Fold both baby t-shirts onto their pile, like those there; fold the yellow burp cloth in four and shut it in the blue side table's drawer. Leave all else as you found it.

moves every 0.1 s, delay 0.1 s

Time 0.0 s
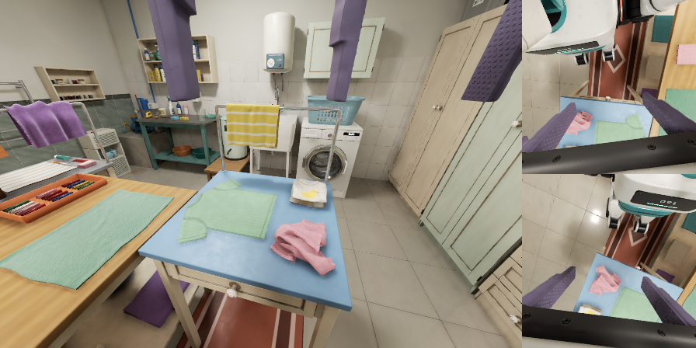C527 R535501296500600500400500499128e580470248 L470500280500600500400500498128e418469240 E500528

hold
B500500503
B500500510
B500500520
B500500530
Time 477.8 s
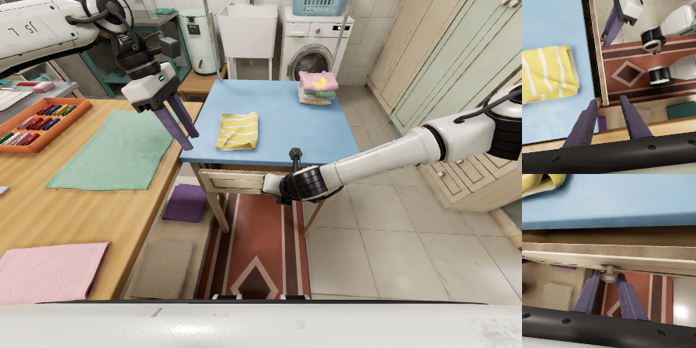C551 R505630332470585543594534496032e588532300 L452579341524597492496493400045e391518286 E500552

R499500471495498500500
R499500472495498500500
R499500471495498500500e502499500
R498500471495498500500e500497500 Le500499500
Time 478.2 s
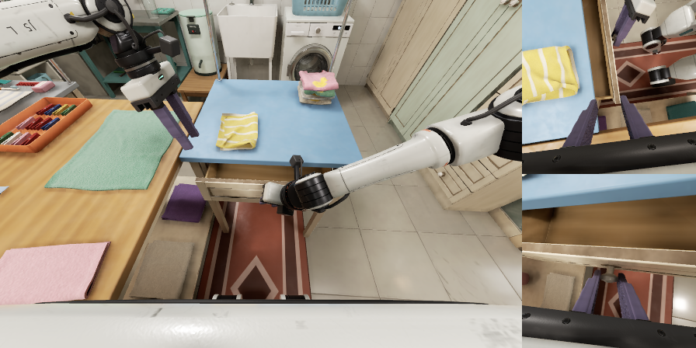C551 R505630323470587538594534496032e589532300 L452579341524597492496493400045e391518286 E500552

R499500472495498500500e500497500
R499500480
hold
hold
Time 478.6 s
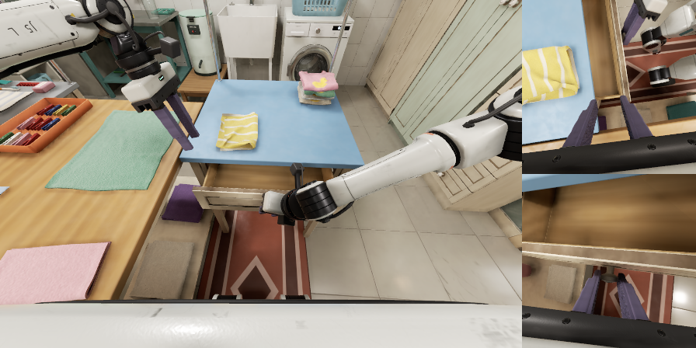C551 R505631315469589534594534496032e589532300 L452579341524597492496493400045e391518286 E500552

R500500489498499500500
R499500484497498500500
R499501478496498500500
R499501474496498500500
R499501471495498500500e499500501
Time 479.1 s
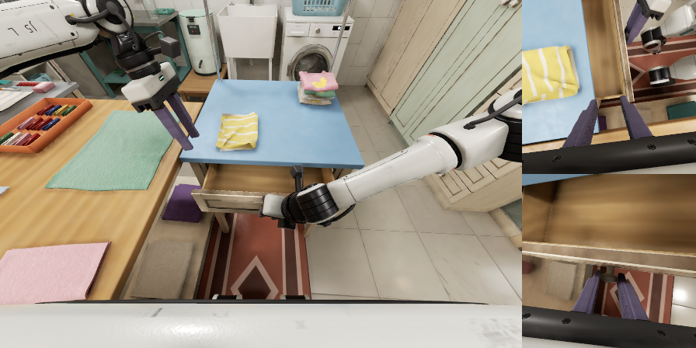C551 R504631311469589532594534496032e590532300 L452579341524597492496493400045e391518286 E500552

R499501471494498500500e498498502
R499501471494498500500e499499501
R499501472495498500500
R499501474495498500500
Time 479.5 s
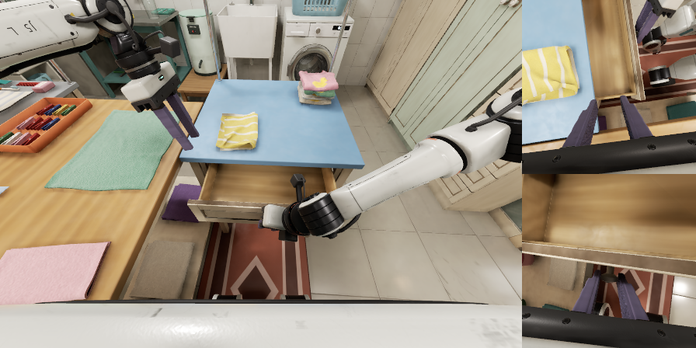C551 R504630302468591527594535496032e589533300 L452579341524597492496493400045e391518286 E500552

R499501476496498500500
R499501478496498500500
R499501480496498500500
R499501485
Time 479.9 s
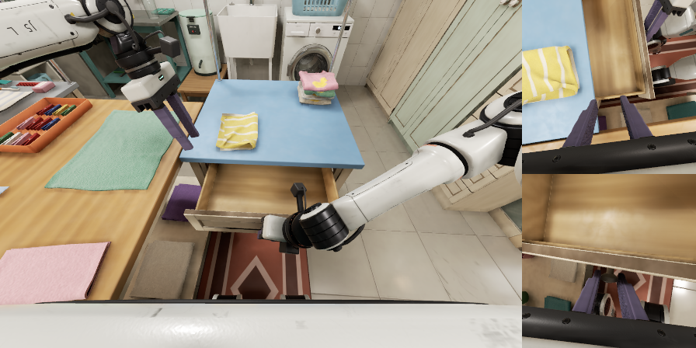C551 R504630294467592523594534496032e589535300 L452579341524597492496493400045e391518286 E500552

hold
R500501493
hold
R500501492
R500501489497498500500e496496501
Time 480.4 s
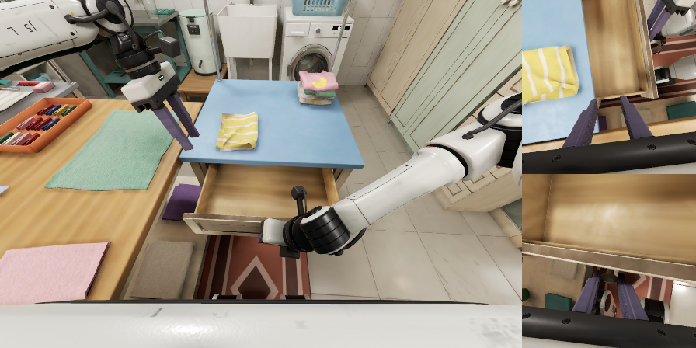C551 R503630292467592522594534496032e589535300 L452579341524597492496493400045e391518286 E500552

R499501485
R499501483497498500500
R499501482496498500500
R499501482496498500500
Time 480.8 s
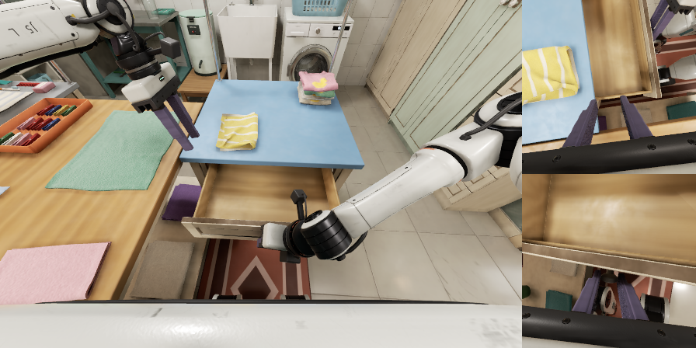C551 R503631289467592520594535496032e588535300 L452579341524597492496493400045e391518286 E500552

R499501481496498500500
R499501482
R500501484497498500500
R500501488
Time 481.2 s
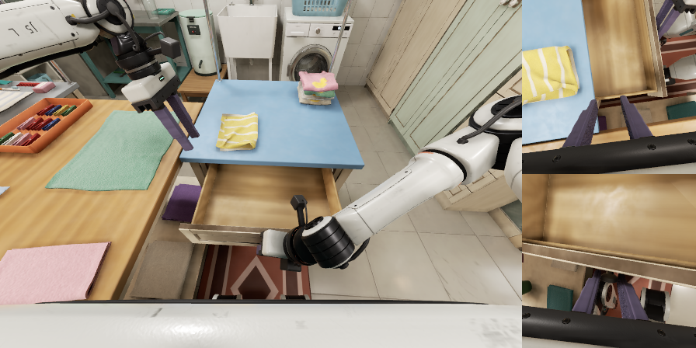C551 R503631284467593517594534496032e588537300 L452579341524597492496493400045e391518286 E500552

hold
R500501493
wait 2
R500501490
R500501487497498500500e497499501
R500501485e497498502
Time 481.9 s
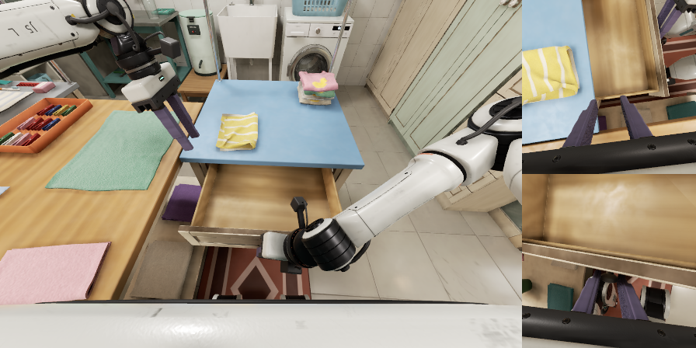C551 R503631283467593516594534496032e588538300 L452579341524597492496493400045e391518286 E500552

R500501486497498500500
R500501485
R500501485497498500500
R500501484
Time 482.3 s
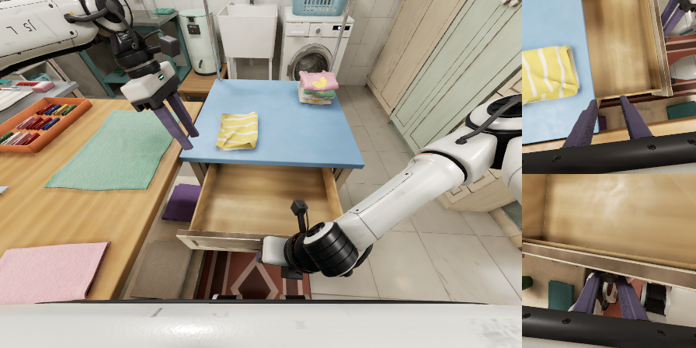C551 R503630279466593514594535496032e587537300 L452579341524597492496493400045e391518286 E500552

R500501486497498500500
R500501488
hold
hold
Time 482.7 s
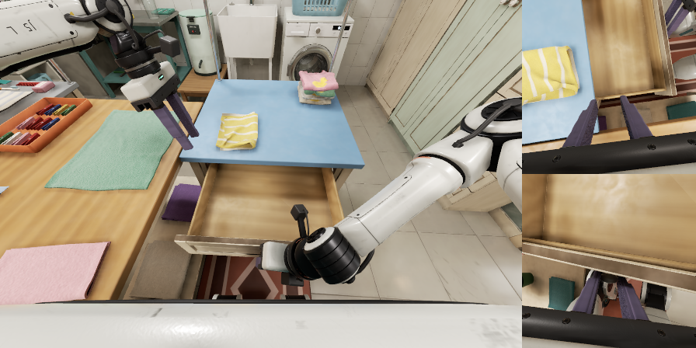C551 R503630276466593513594535496032e587538301 L452579341524597492496493400045e391518286 E500552

hold
R500501491498499500500
R500501488497499500500
R500501486
R500501485
